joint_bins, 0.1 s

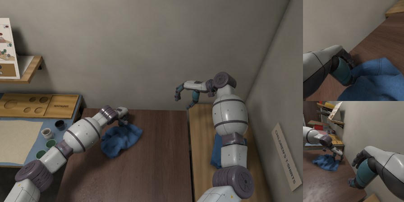R joints 90 51 -34 58 103 -83 -37, 843 -481 284, -8 37 -93, 75 63 18, 50, tips 21 23 153, 29 93 155, 6 93 154. L joints 91 5 -69 56 40 -56 30, 932 -139 21, 0 0 -100, -93 37 0, 30, tips 21 -31 153, 30 -81 155, 6 -81 154. Torso joints 421. Base. Camera 55 -253 1218, 66 -5 -75, -10 -100 -2

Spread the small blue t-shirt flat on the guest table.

128 128 128 128 128 128 128 107 128 128 128 128 128 128 128 128 128 128 128 128 128 128 128 128 46 128 126 128 128 129 128 128 129 128 128 128 128 128
